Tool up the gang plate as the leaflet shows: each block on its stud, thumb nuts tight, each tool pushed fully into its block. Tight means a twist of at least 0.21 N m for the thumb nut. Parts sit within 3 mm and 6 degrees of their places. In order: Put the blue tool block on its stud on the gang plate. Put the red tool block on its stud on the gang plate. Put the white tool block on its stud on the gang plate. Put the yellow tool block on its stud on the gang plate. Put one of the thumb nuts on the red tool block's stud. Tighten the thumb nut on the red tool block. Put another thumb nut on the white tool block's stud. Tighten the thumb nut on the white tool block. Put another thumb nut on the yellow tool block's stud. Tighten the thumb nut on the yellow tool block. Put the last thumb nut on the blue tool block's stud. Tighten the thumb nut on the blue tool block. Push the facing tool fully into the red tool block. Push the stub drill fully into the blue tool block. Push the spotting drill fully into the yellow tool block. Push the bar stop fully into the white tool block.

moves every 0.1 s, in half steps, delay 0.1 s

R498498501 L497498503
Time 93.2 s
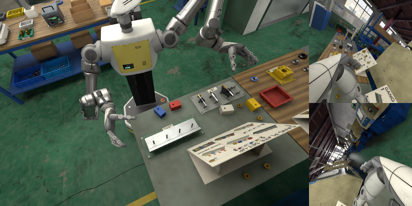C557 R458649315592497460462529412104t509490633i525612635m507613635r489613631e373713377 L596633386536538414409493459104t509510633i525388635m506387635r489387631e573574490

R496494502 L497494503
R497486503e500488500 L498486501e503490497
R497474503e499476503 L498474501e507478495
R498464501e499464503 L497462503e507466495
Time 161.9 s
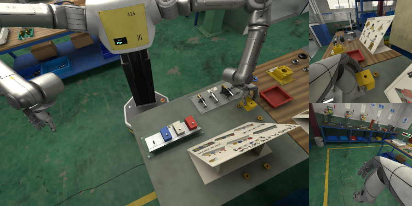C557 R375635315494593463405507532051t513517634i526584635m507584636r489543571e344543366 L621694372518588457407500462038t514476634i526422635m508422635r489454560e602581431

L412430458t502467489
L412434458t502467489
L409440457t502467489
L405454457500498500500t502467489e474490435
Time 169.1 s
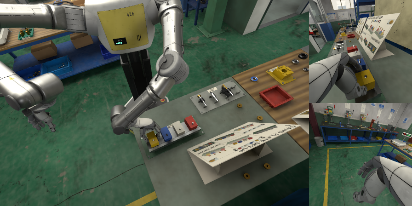C557 R375635315494593463405507532051t513517634i526584635m507584636r489543571e344543366 L480697323518589458409499459038t514476634i526423635m506422635r489454560e509604360

L502508504t503466488
L501508502t503466488
L501506502t503466489
L502502504t503466489
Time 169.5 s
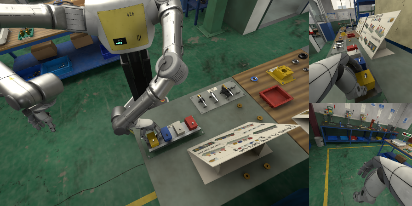C557 R375635315494593463405507532051t513517634i526584635m507584636r489543571e344543366 L480699323518589458409499459038t514476634i526423635m506422635r489454560e508606361

Lt503466489
Lt503466489
Lt503466489
Lt503466489
L502496504t503466489m500516495
Lt503466489
Lt503466489
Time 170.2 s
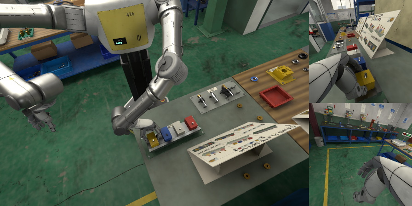C557 R375635315494593463405507532051t513517634i526584635m507584636r489543571e344543366 L480700323518589458409499459038t514477634i526423635m507422635r489454560e508606361

Lt503466488
L503498501t501479495i498511498m500510497
L503500501t500496500i500502500m500502500
L502500504500502500500t500501500i500499500m500499500
hold
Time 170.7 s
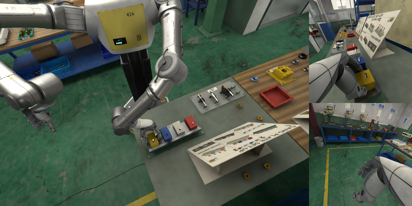C557 R375635315494593463405507532051t513517634i526584635m507584636r489543571e344543366 L480700323518589458409499459040t514478634i526422636m507422636r489454560e508606361

Lt500500499i500499500m500499500
L501500502i500499500m500499500
Lt500503500i500496500m500496500
Lt499506500i500493499m499493499r500502504
Lt499505501i500495500m499495500r500503507
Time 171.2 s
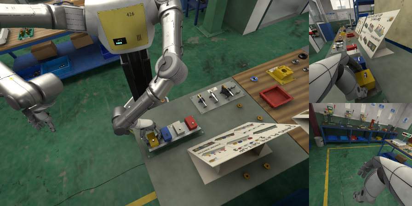C557 R375635315494593463405507532051t513517634i526584635m507584636r489543571e344543366 L480700323518589458408499460048t513482634i526417635m507417635r489454561e508606361

Lt500502500i500499500m500498500r500502508
Lt500499500r500501506
Lr500500504
hold
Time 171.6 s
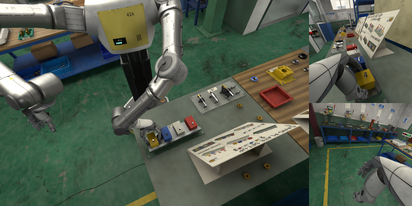C557 R375635315494593463405507532051t513517634i526584635m507584636r489543571e344543366 L480700323518589458408499460052t513483634i526416635m507415635r489457569e508606361

L503498503
Lr500500501
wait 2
L503492501m500499500
L503482501
L503470503
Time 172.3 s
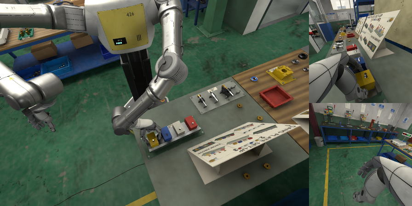C557 R375635315494593463405507532051t513517634i526584635m507584636r489543571e344543366 L480699323518589458408499460051t513483634i526416635m507415635r489456571e508606361

L503458503t500501500i500499500m500499500
L511450506503500501500
L523450514505500502500
L544458523508502503500
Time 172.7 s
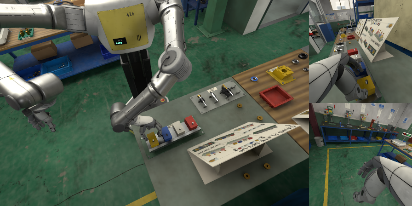C557 R375635315494593463405507532051t513517634i526584635m507584636r489543571e344543366 L482690324517589459408499460053t513484634i526415635m507415635r489456571e511600360

L559468532512504504500
L564484534512504504500
L560500532512504504500
L545510525510502503500
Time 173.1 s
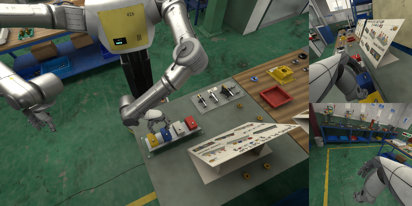C557 R375635315494593463405507532051t513517634i526584635m507584636r489543571e344543366 L493685330513593465407499463053t513484634i526415635m507414635r489456571e524592360

L528512517506502500500
L513508510
hold
hold
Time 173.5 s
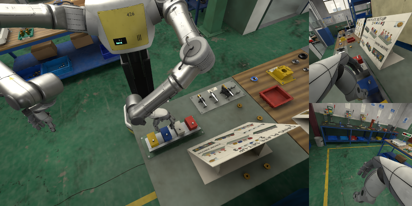C557 R374635315494593463405507532051t513517634i526584635m507584636r489543571e344543366 L498687333513594468407500464053t513484634i526415635m507414635r489456571e531592362

hold
L503498503501500502500
hold
hold
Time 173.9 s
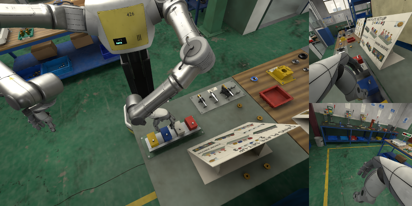C557 R375635315494593463405507532051t513517634i526584635m507584636r489543571e344543366 L498687333512594469407500464053t513484634i526415635m507414635r489456571e531592362

hold
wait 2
L501506502
L501514502
L502524504
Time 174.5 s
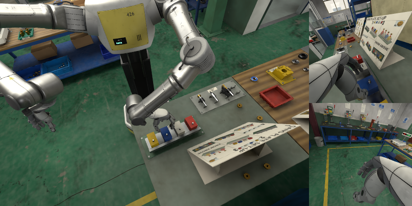C557 R375635315494593463405507532051t513517634i526584635m507584636r489543571e344543366 L498689333512594469407500464053t513484634i526415635m507414635r489456571e531593362

L502530504497500499500
L501534502
L499534503
L502528504
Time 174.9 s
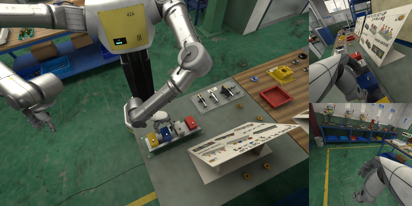C557 R375635315494593463405507532051t513517634i526584635m507584636r489543571e344543366 L498696333513594468407500464053t513484634i526415635m507414635r489456571e529599362

L502518504
L502508504500498500500
hold
hold
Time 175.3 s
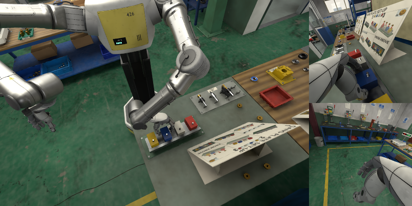C557 R375635315494593463405507532051t513517634i526584635m507584636r489543571e344543366 L498699333513594468407501463052t513484634i526415635m507415635r489456571e528601362

Lt500498500i500502500m500501500
Lt501495500i500505500m500505500
hold
Lt501496500i500505500m500505500
L501498502t501497500i500505500m500505500
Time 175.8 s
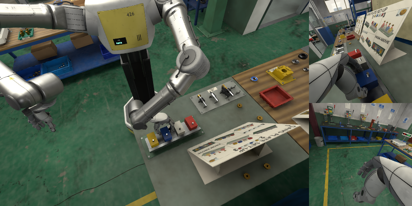C557 R375635315494593463405507532051t513517634i526584635m507584636r489543571e344543366 L498699333513594468407500463044t514480634i526419635m507420635r489456571e528601362

Lt500501500i500505500m500505500
Lt500497500i499502500m500502500
Lt501487498i499505499m500504498r500500498
Lt502478496i499508498m499508497r500500497
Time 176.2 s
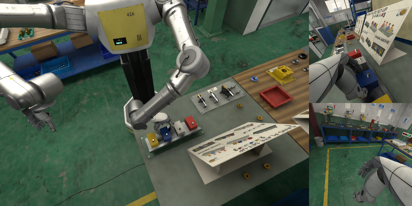C557 R375635315494593463405507532051t513517634i526584635m507584636r489543571e344543366 L498699333513594468407500463041t514479634i526422636m507422635r489456571e528601362

Lt502477495i499510498m499509497r500500497
Lt502476494i499512497m499512496r500500497
Lt502477494r500500497
Lt502477494r500500497
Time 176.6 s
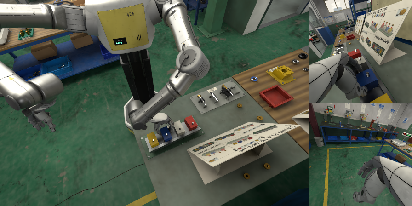C557 R375635315494593463405507532051t513517634i526584635m507584636r489543571e344543366 L498699333513594468407500463039t514478634i526423635m506423635r489456567e528601362

Lt502477495m500511497r500499497
Lt502477495r500499497
Lt501477495r500499497
Lt501476494r500499497
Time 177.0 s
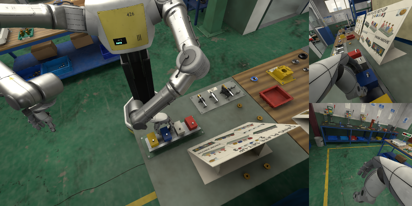C557 R375635315494593463405507532051t513517634i526584635m507584636r489543571e344543366 L498699333513594468407500463039t514478634i526423635m507423635r489455563e528601362

L502498504500498500500t501476494
L502498504500496500500t501476494r500499498
Lt501476494r500499499
L503498501t501476494
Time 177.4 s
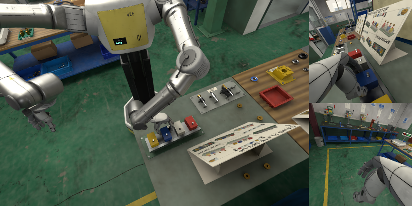C557 R375635315494593463405507532051t513517634i526584635m507584636r489543571e344543366 L498699333513594469408500462039t514478634i526423635m507423635r489454560e528601362

Lt501476494
Lt501476494
Lt501476494
Lt501482496i499509498m500508497
Lt500494499i500503499m500503499
Lt500501500i500499500m500499500
hold
Li500499500m500499500
Lt500501500i500499500m500499500
Lt500502500i500497500m500497500
Lt499505500i500495500m500495500r500501503
Lt499503500r500501506
Lt500501500r500501506
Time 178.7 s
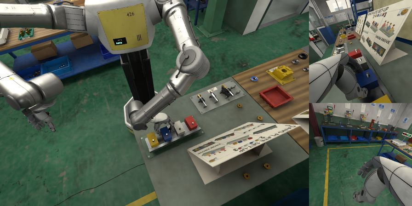C557 R375635315494593463405507532051t513517634i526584635m507584636r489543571e344543366 L498699333513594469408500462047t513482634i526418635m507418635r489454561e528601362

Lr500501506
Li499500500r500501505
L502492504r500501504
L502482504
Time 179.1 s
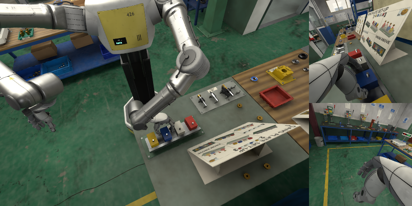C557 R375635315494593463405507532051t513517634i526584635m507584636r489543571e344543366 L498699333513594469408500462051t513483634i526416635m507416635r489456569e528601362

L502468504
L506458504t500498500i500502500m500502500
L521450509501496502500t501495500i500505500m500505500
L540450518503494501500
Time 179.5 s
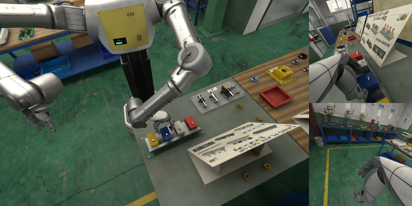C557 R375635315494593463405507532051t513517634i526584635m507584636r489543571e344543366 L499692333513594468408500462049t513482634i525417635m507417635r489456571e532595362

L563456526505492502500t500499500i500501500m500501500
L583466533506488504500t500493499i500503499m499503499
L596478539506486504500t500499500i500501500m500501500
L604486542508486503500t500497500i500502500m500502500
